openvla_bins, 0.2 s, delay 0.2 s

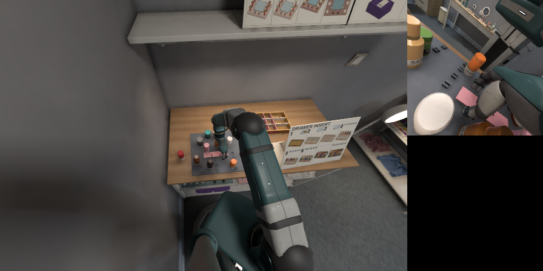R 129 111 889, 10 51 86, 9 85 -52, 48, tips 15 15 124, 24 78 125, 7 78 125. Base. Head 35 58. Camera 850, 0 -53 -85

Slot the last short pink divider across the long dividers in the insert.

128 129 129 128 128 128 129 128 128 128 128 128 128 128 128 128 128 128 128 128 128
